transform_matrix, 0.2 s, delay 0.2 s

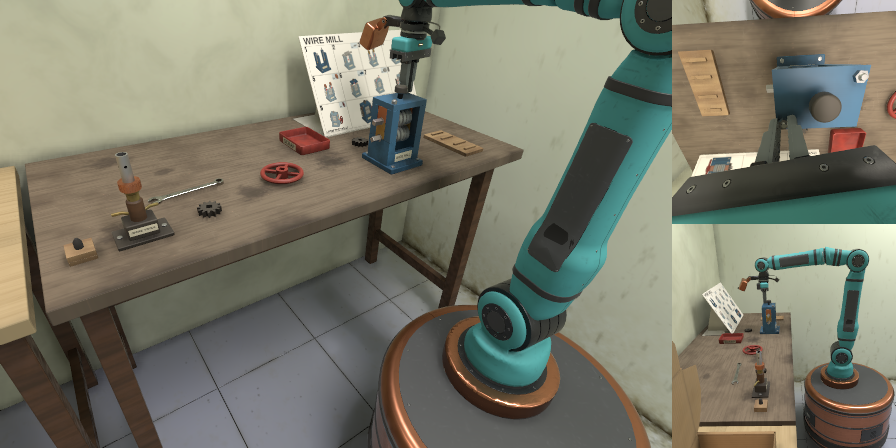R 541 148 989, 0 0 -100, -57 82 0, 12. Base. Camera -460 532 1257, 81 -18 -55, -18 -98 4
matrix: -0.821 -0.571 -0.002 0.541 -0.571 0.821 0.002 0.148 0.001 0.003 -1.000 0.989; gripper: 0.012
base: 0.000 0.000 0.000

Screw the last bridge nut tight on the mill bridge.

matrix: -0.904 0.427 -0.004 0.541 0.427 0.904 -0.004 0.148 0.002 -0.006 -1.000 0.989; gripper: 0.000
